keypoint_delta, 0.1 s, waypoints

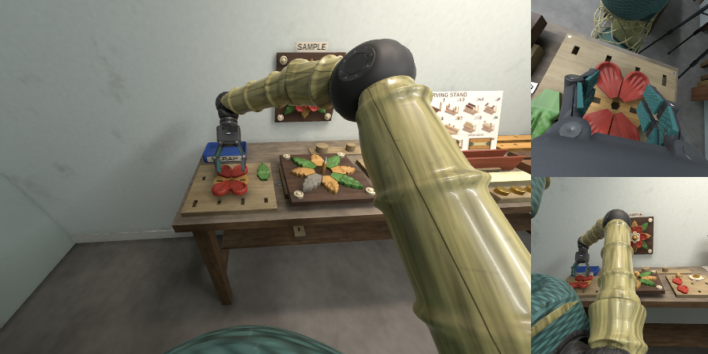R -124 354 523, 5 77 -63, -100 -1 -9, 74. Camera 405, 0 60 80, 100 0 0

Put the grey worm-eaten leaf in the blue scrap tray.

R522480492498514519502499498
